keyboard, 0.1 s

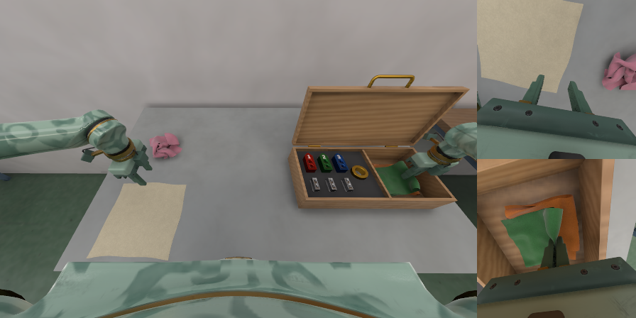R 657 543 308, 0 100 -1, 100 0 1, 3. L -318 471 270, 0 100 0, 1 0 100, 48. Base. Head 0 54. Camera 593, 0 81 58, 100 0 0

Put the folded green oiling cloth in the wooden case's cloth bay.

R> f1
